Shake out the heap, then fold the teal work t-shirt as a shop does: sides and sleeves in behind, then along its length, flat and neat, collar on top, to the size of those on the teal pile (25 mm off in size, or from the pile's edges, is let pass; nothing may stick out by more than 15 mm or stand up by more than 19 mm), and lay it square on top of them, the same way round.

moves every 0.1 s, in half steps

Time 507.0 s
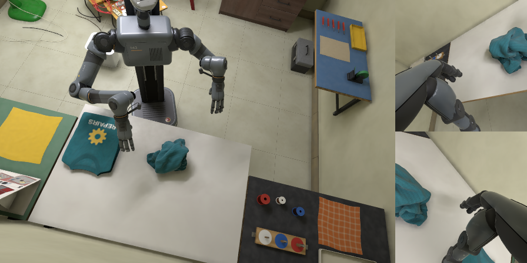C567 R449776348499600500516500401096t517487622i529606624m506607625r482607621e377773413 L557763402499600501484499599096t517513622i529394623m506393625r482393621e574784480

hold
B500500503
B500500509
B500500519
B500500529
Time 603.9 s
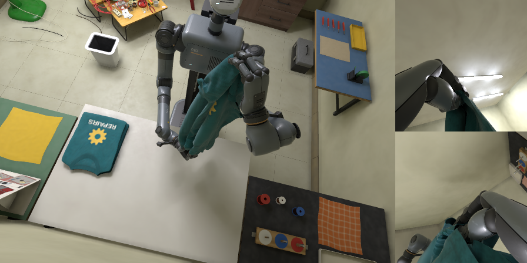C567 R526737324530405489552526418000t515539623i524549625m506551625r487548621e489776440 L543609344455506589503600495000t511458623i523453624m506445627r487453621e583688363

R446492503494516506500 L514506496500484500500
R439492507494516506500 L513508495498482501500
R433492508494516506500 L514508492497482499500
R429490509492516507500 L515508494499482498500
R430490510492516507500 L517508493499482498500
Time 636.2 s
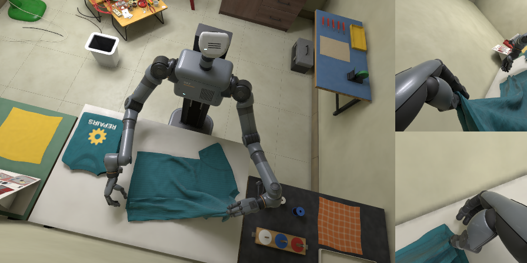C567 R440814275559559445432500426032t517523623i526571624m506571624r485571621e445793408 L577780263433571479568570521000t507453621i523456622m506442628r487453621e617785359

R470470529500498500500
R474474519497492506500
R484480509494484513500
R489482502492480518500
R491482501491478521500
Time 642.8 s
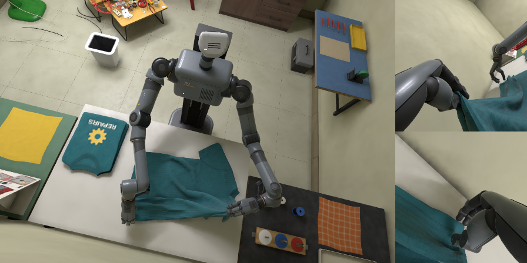C567 R457821257499600495492495400027t517525623i526569624m506569624r485570621e461769373 L577780263433571479568570521000t507453621i523456622m506442628r487453621e617785359

R502502499
R500504500
R500506500
R500506500
R503504501
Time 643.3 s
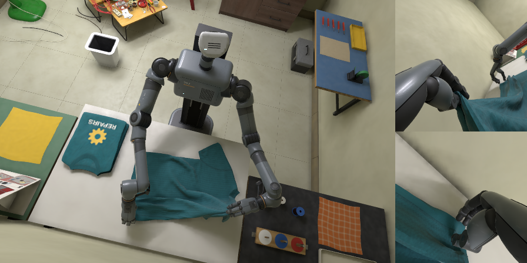C567 R457822257499600495492495400027t517525623i526569624m506569624r485570621e461769373 L577780263433571479568570521000t507453621i523456622m506442628r487453621e617785359

R501504502
R500506500
R500506500
R500506500
R500506500
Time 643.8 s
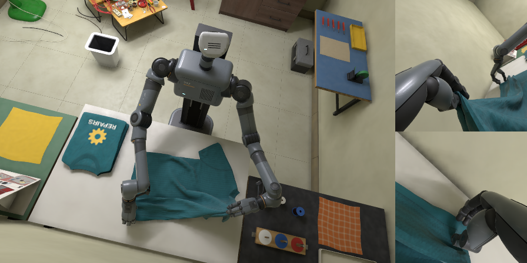C567 R457824257499600495492495400027t517525623i526569624m506569624r485570621e462769373 L577780263433571479568570521000t507453621i523456622m506442628r487453621e617785359

R500504500
R501504502
R501506502
R500506500
R500504500
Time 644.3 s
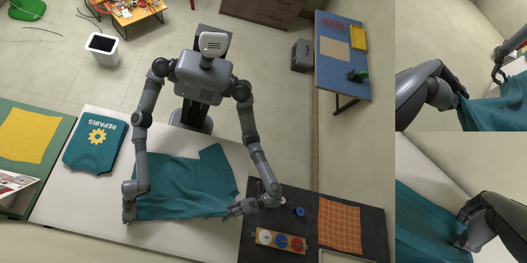C567 R457825257499600495492495400027t517525623i526569624m506569624r485570621e463769373 L577780263433571479568570521000t507453621i523456622m506442628r487453621e617785359

R500504500
R500506500
R500506500
R500506500
R500500500
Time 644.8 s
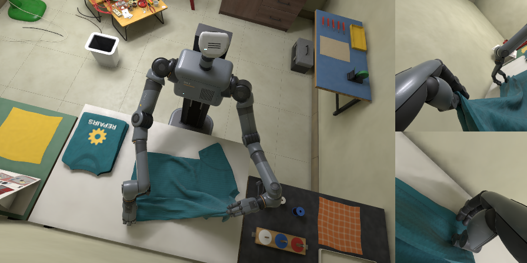C567 R457827257499600495492495400027t517525623i526569624m506569624r485570621e464769372 L577780263433571479568570521000t507453621i523456622m506442628r487453621e617785359

Rt500499500
Rt500499501
hold
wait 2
Rt500501500m500499500r500499500
R498500501t500505500i500497500m500495500r500495500
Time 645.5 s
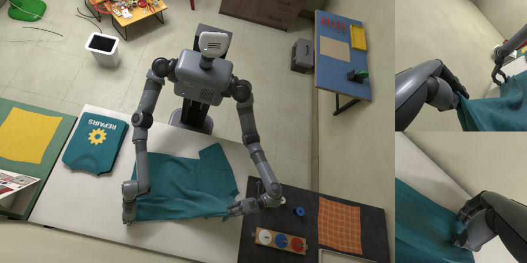C567 R457826257499600495492495400027t517525624i525569624m506569624r485570621e464769372 L577780263433571479568570521000t507453621i523456622m506442628r487453621e617785359

hold
Rt500505500i500496500m500495500r500495500
Rt500505500i500496500m500495500r500495500
Rt500505500m500495500r500495500
Rt500505500i500496500m500495500r500495500
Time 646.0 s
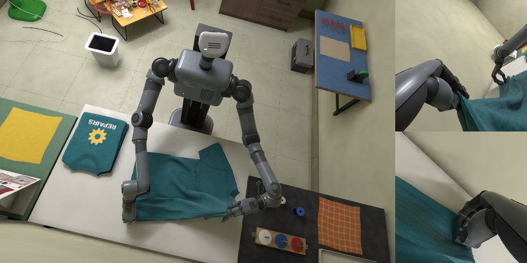C567 R457826257499600495492495400014t517532624i525564624m506562625r486562621e463769372 L577780263433571479568570521000t507453621i523456622m506442628r487453621e617785359

Rt500505500i500496500m500495500r500495500
Rt500505500i500496500m500495500r500495500
Rt500506500i500496500m500495500r500494500
Rt500506499i500496500m500495500r501494500
Rt500506499i500496500m500495500r501494500
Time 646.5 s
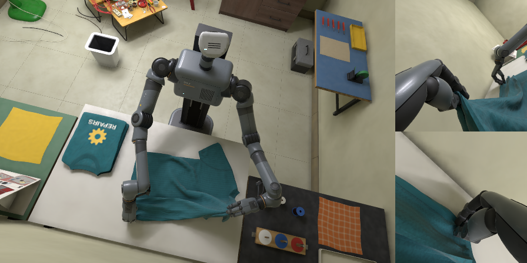C567 R457826257499600495492495400000t517539624i524558625m506554625r487553621e463769372 L577780263433571479568570521000t507453621i523456622m506442628r487453621e617785359

Rt500507499i500495500m500494499r500495500
Ri500495500m500494499
Rt500502499i499494500
Ri499493499m500497499
Rt500508498i500496499m500496498
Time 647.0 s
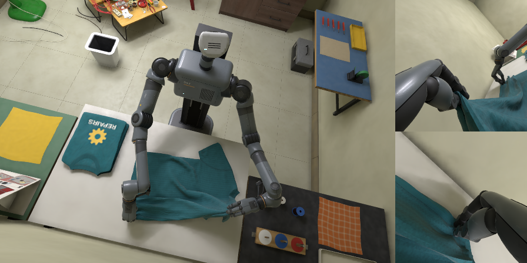C567 R457826257499600495492495400000t517538625i524552626m506551626r487548621e463769372 L577779263433571479568570521000t507453621i523456622m506442628r487453621e617785359

Rt503525491i499489495m500492496
Rt505539481i498481490m500488493
Rt507546474i498477487m500484491
hold
hold
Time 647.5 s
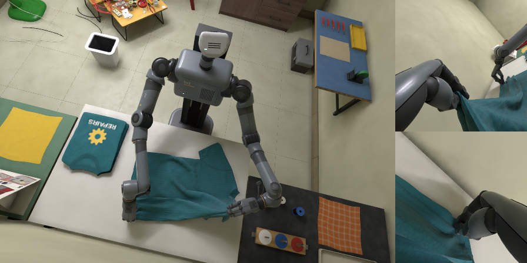C567 R457826257499600495492495400000t515544624i524549624m506552626r487548621e463769372 L577779263433571479568570521000t507453621i523456622m506442628r487453621e617785359

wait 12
R498496501
R497488502
R494480501
R494476501
R496472500
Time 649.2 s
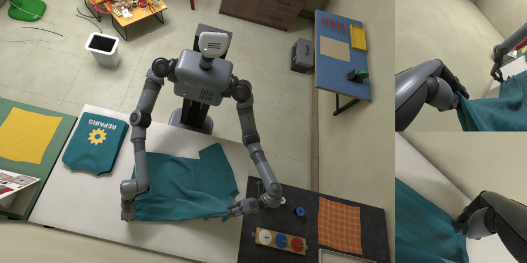C567 R456823257499600495492495400000t515545623i524549624m506552627r487548621e461769373 L577780263433571479568570521000t507453621i523456622m506442628r487453621e617785359

R494474501
R494472501
R494474501
R494480501
R497486502
